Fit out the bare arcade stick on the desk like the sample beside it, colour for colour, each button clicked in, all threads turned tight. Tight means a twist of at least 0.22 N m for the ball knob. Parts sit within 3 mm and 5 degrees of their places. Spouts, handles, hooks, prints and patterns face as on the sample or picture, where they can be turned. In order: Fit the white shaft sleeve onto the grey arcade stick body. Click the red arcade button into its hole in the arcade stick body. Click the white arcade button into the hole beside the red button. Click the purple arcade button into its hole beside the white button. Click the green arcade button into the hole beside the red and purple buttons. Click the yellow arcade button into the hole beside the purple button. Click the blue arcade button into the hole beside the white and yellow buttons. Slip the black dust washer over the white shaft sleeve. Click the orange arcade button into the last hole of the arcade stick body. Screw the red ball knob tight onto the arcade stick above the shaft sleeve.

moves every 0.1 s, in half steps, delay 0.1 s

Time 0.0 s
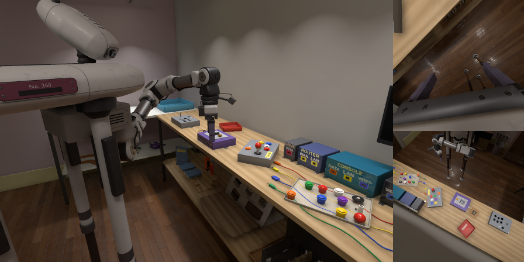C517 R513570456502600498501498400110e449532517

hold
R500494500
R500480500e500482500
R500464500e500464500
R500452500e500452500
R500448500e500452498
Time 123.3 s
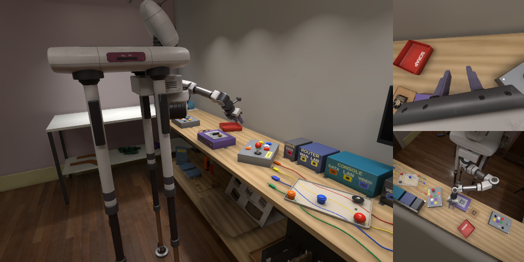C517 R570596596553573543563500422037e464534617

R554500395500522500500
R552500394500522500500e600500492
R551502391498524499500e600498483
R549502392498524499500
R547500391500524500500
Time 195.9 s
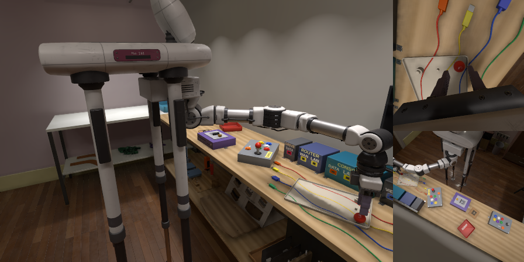C517 R632616400502600499453500412044e581557475

hold
R500498500500500500500
R500498500
hold
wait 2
R496510503
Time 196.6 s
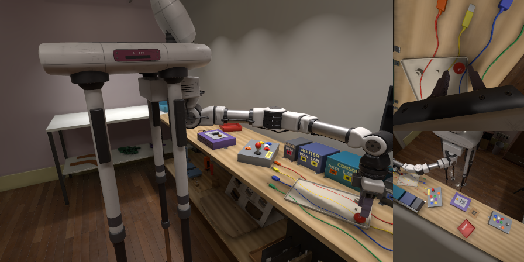C517 R632618399500600500452500412044e580558473

R492518502
R494528503
R497532501
R500532500
R498524499
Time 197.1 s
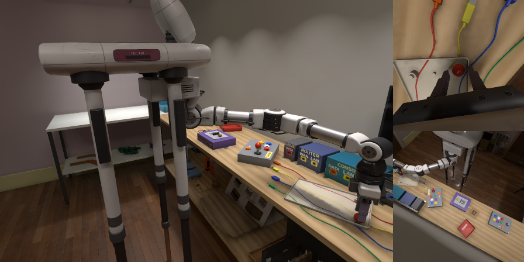C517 R631624400500600500452500412044e581561474

R500512500
R500504500
hold
R500500500500500500460
R500500500500500500460
R500500500500500500460
hold
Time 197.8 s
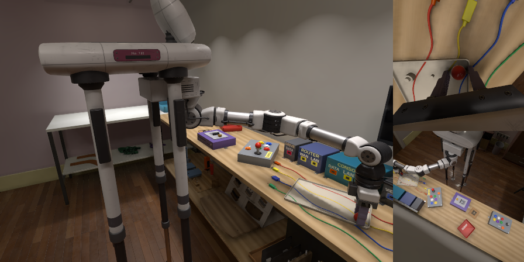C517 R631626400500600500452500412044e581562474

hold
R500500500500500500466
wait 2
R500482500
R500462504
R499438522500492500500
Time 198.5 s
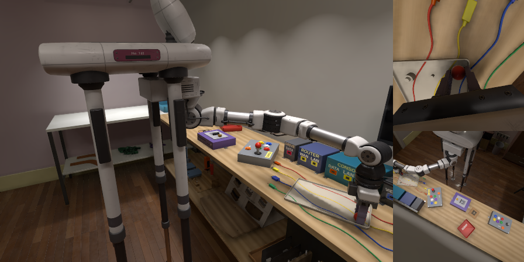C517 R631625400500600500452500412031e581562474

R497428548500484500500
R497426573499476502500
R497432589499470502500
R495436597500468500500
R492440600502468501500
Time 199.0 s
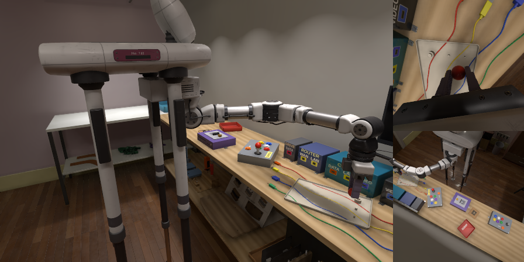C517 R631608413500600499467500406031e582553489

R490448604501468503500
R488456607501468503500
R485466612500466500500e477488601
R481474612500466500500e469494604
R480484614499468502500e465496599
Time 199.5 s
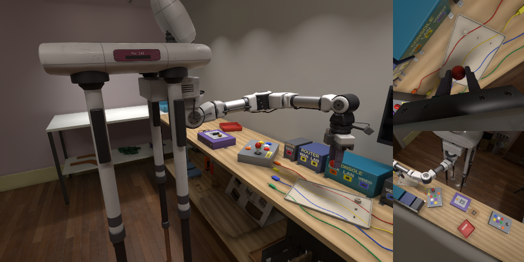C517 R628595440500600500495500400031e579547515

R478488613501468503500e461500595
R475494614502468501500e454500594
R475498614500468500500
R473500613500468500500
R472500612499468502500
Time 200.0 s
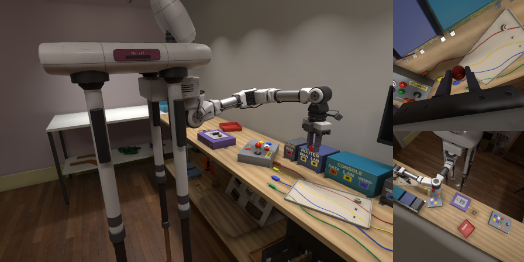C517 R621592470501600500524500403031e568546541

R469500613502470501500
R469500613502470501500
R465500611502468501500
R464500610499468502500e422510565
R459500610500468500500e418510560
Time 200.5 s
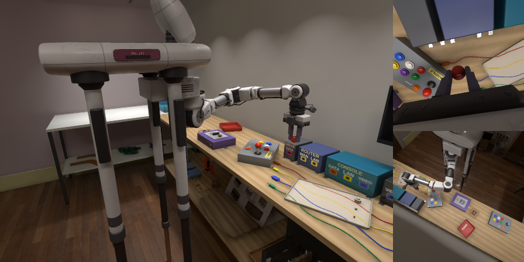C517 R613592499500600500550500414031e550546561

R457500609500468500500e417506553
R454500607500468500500e413504548
R453500604500468500500e414508542
R450500605502468501500e409502538
R449498604501470503500e404474530
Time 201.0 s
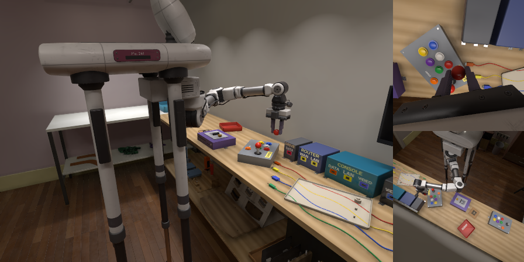C517 R602592527501600500573499432031e527549575

R444500604499470502500e401468524
R442500600500468500500
R440500599500468500500
R438500598502468501500
R435500597502468501500
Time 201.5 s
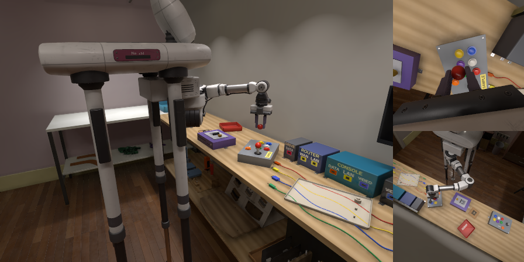C517 R587592553500600500589500455031e502545581

R434500594500468500500
R432498593500470500500e420510498
R430500592500470500500
R427500590502468501500
R423500588502468501500
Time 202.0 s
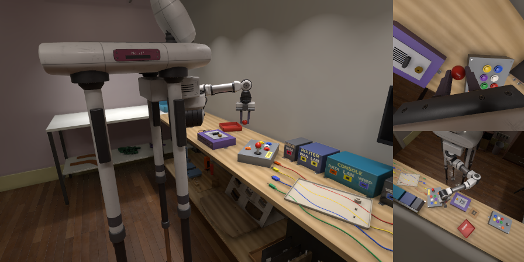C517 R569592578500600500598500481031e480546581

R421500587502468501500
R421500587500468500500
R421500585500468500500
R419500584500470500500
R417500583502470501500e455504483
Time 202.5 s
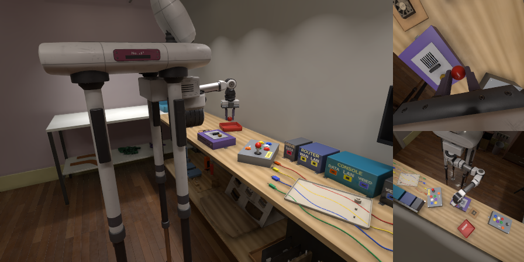C517 R549592600500600500599500511031e463547577

R415500582502468501500e458510484
R416502580500468500500e465508486
R415502579500468500500
R412506575502468501500
R412504575502468501500
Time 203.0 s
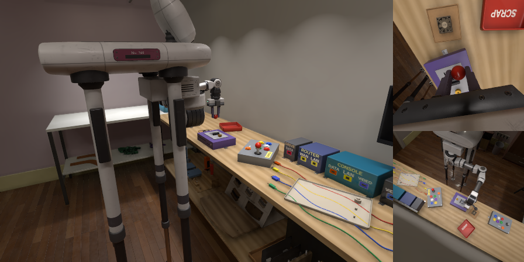C517 R527593621500600500593500538031e452548573

R409508572500470500500
R409510569500470500500
R409510564502470501500
R419510558502472501500
R439510542502480501500
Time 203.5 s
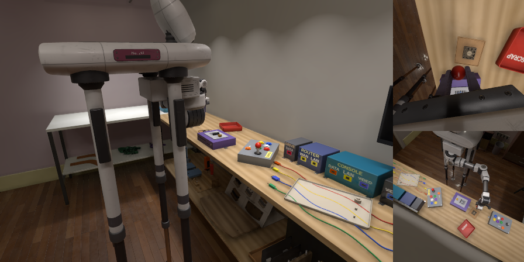C517 R503595639500600500579500562031e447548570

R461510527499488502500
R482506513499494502500
hold
hold
hold
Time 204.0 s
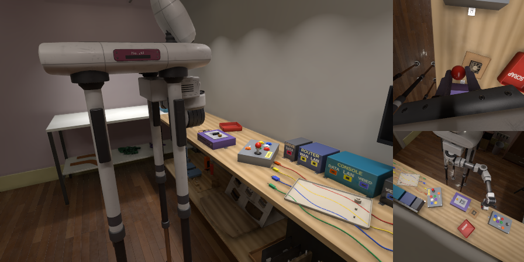C517 R494597645500600500571501570031e447549570

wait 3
B500501500
B500505500
B500510500
B500516500
B500521500
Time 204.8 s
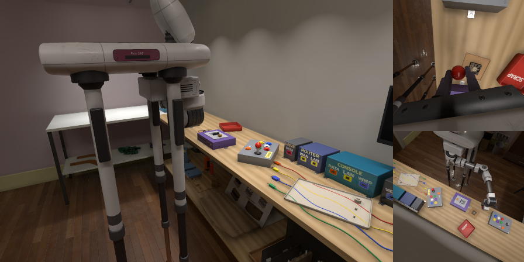C517 R493596648500600500571500570031e446549572

B501526500
B501530500
B500534500
B500537500
B500540500
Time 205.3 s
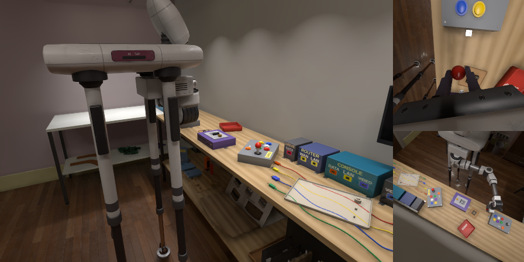C517 R486597661500600500571501570031e440549584

B501542500
B501543500
B501544500
B500545500
B500545500
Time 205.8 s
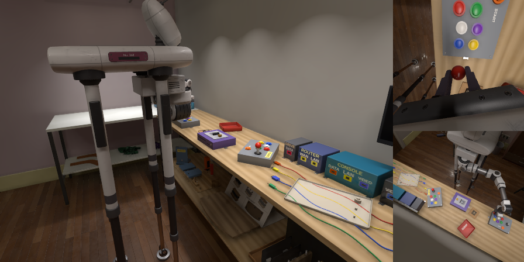C517 R477597679500600500571501570031e430549603

B501544500
B501542500
B501539500
B500536500
B500533500
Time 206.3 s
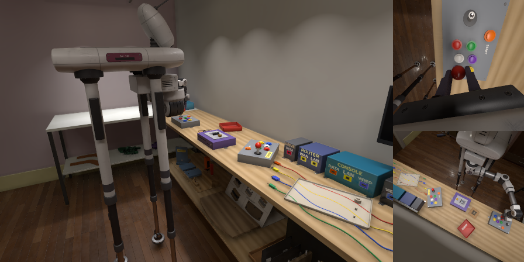C517 R466597700500600499571501570031e420549623

B500529500
B500524500
B500519500
B500514500
B501509500
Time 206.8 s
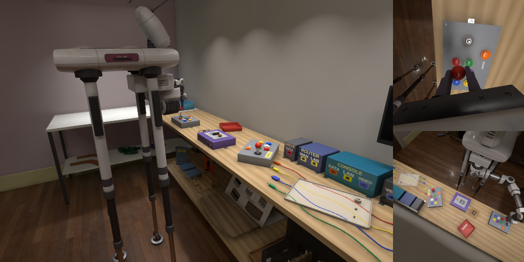C517 R460597712500600500571501570031e414549636

hold
hold
hold
hold
hold
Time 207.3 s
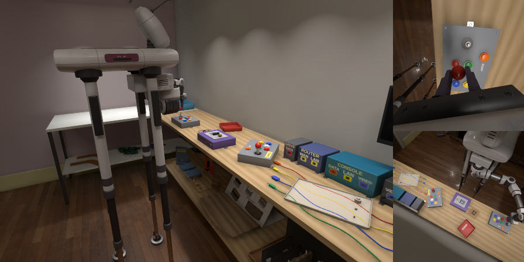C517 R460596713500600500571500570031e413549638

R500506513500496500500
R498514529500490500500
R498524546500482500500
R498530558502478501500
R499526552503480499500
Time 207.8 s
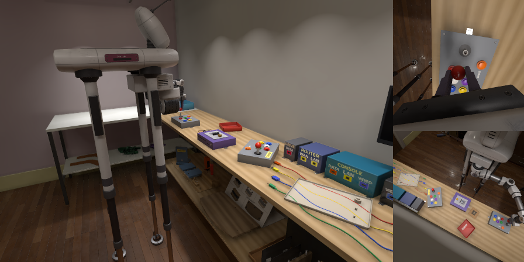C517 R459600720500600499565501576031e417550640

R498518538503486499500
R497508519
hold
hold
R500500500
hold
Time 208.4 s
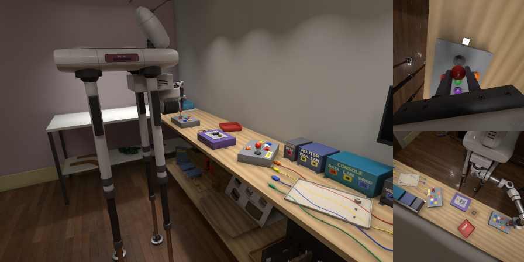C517 R459603727500600500558500581031e424552644

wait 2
R501502503
R499504506
R499506506
R497508505
R498510504
R499510502
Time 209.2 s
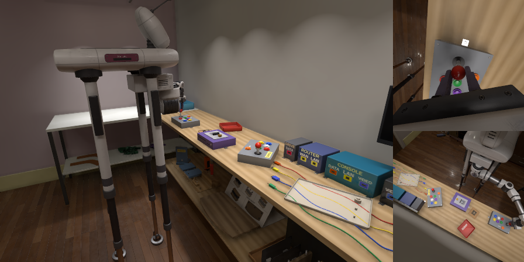C517 R459604728500600500558500581031e426552644

R500510500
R500510500
R500512500
R500500500
hold
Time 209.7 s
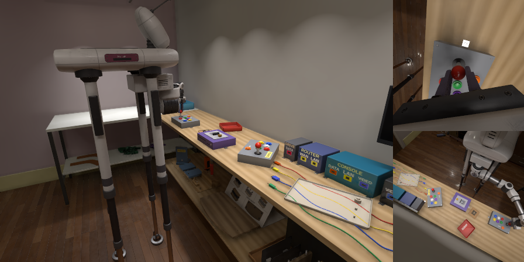C517 R459607728500600500558500581031e426553645

hold
hold
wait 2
R502502501500544500500
R503504499500588500500
R502504501499608502500
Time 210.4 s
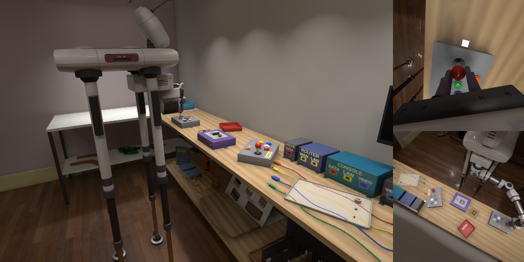C517 R459607728500600500566500575031e426553645

R502504501499610502500
R502504501499610502500
R502504501499612502500
R502504501499612502500
R503504499499612502500
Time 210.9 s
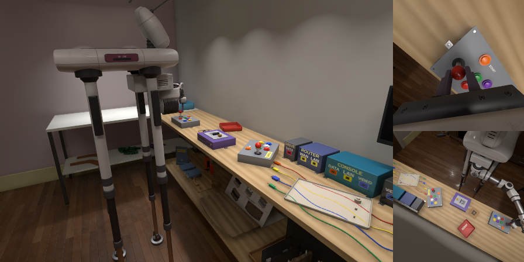C517 R458607728501600500599499487031e425553644

R504504500499610502500
R504504500499610502500
R504504500499612502500
R504504500499612502500
R504504500501612503500
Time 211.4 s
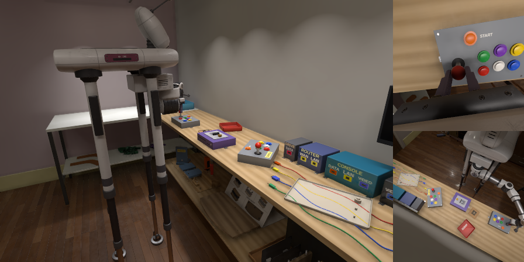C517 R458607728501600500544500410031e425553644

R504504500501612503500
R505504498499612502500
R505504498499610502500
R505504498499610502500
R505504498499612502500
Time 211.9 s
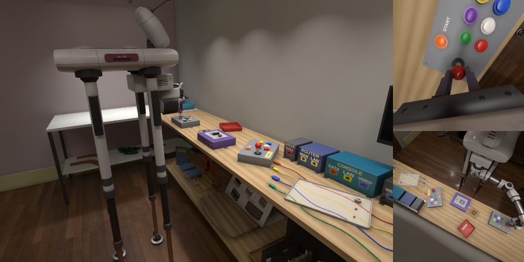C517 R458607728500600500449500414031e426553645

R504504497499612502500
R504504497497612501500
R504504497497612501500
R504504497499604502500
R504504497499568502500
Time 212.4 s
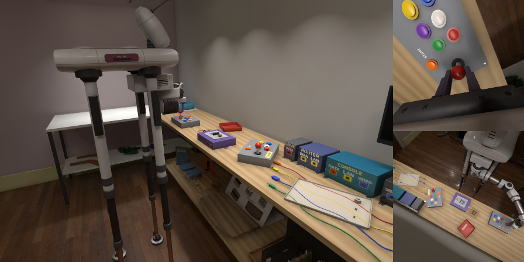C517 R458607729501600501400501495031e426553644

hold
hold
hold
R500500500500500500500
hold
hold
hold
R500500500
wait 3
R500500500500500500510
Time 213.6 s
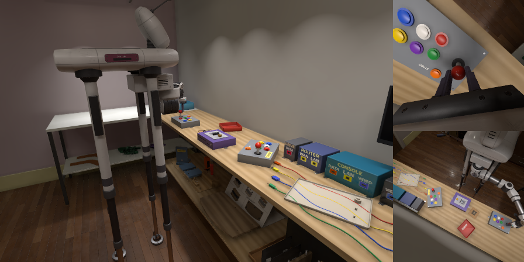C517 R458607729501600501403501525031e425553644

R500500500500500500508
hold
hold
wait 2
R500500500499490502500
R501502498499450502500
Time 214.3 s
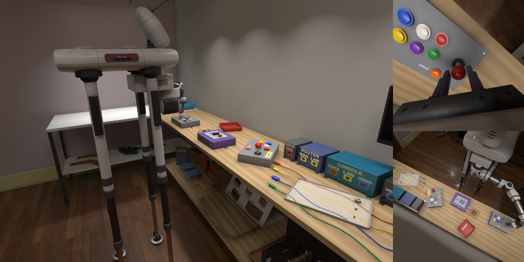C517 R458607729501600501403501524039e425553644

R502504496499408502500
R501502498500386500500
R500500500500384500500
R500500500501384498500
R502500501501384498500
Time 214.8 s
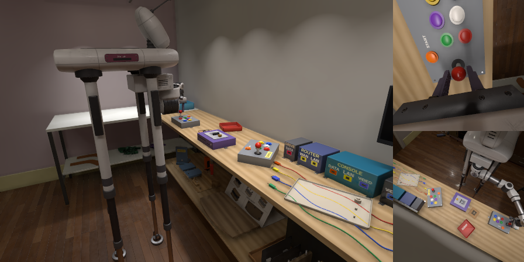C517 R458607728500600500417500444039e426552645

R500500500502382501500
R500500500502382501500
R500500500500384500500
R500500500501384498500
R500500500501384498500
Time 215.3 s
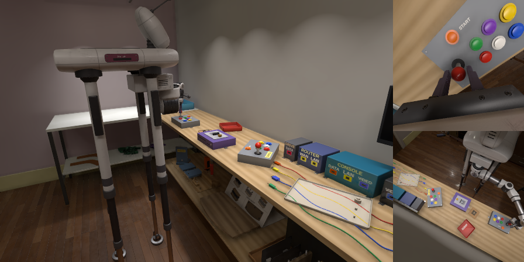C517 R459607728500600500507500400039e426552645

R500500500502382501500
R500500500500382500500
R501500498500384500500
R500500500501384498500
R500500500502384501500
